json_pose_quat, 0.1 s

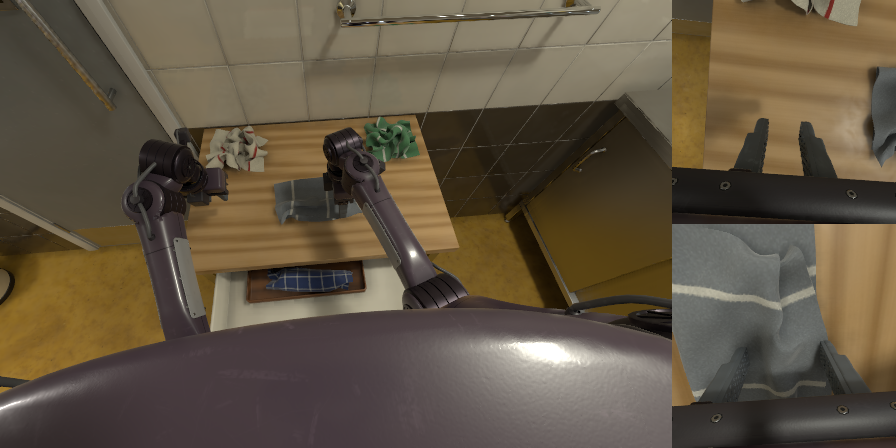R 532 -66 140, -2 0 -100, -100 0 2, 68. L 530 244 220, 31 0 -95, 0 -100 0, 29. Base. Camera 119 -6 786, 47 -5 -88, -11 -99 0
{"right": {"position": [0.532, -0.066, 0.140], "rotation": [0.005, 0.708, -0.707, -0.006], "gripper": 0.068}, "left": {"position": [0.530, 0.244, 0.220], "rotation": [0.000, 0.988, 0.001, 0.155], "gripper": 0.029}, "base": [0.000, 0.000, 0.000]}

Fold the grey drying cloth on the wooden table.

{"right": {"position": [0.532, -0.066, 0.137], "rotation": [0.008, 0.708, -0.707, -0.008]}}
